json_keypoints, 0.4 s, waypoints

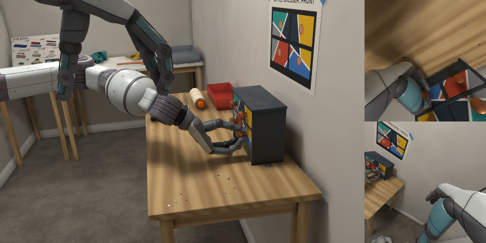R 687 -249 414, 0 0 -100, 100 0 0, 119, tips 21 -14 152, 30 130 154, 6 130 155. L 995 217 88, 100 -1 1, -1 10 100, 16, tips 22 -40 152, 34 -75 154, 9 -76 153. Base. Camera 749 -716 536, 7 92 -38, 99 -10 -7
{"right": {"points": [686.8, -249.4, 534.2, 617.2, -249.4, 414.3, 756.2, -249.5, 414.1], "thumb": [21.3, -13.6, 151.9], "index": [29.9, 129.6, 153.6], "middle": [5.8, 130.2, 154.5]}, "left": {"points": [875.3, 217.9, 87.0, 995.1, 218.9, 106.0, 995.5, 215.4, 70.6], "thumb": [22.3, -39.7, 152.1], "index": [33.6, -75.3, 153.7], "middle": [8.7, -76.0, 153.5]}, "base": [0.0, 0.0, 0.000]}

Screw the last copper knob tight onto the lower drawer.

{"right": {"points": [687.3, -249.4, 533.9, 617.7, -249.3, 414.0, 756.7, -249.3, 413.9], "thumb": [21.2, -13.5, 151.9]}, "left": {"points": [876.1, 215.4, 87.0, 996.1, 208.6, 95.0, 996.1, 222.6, 79.2], "thumb": [24.9, -67.2, 141.5], "index": [31.4, -61.8, 148.9], "middle": [8.2, -63.7, 148.1]}}
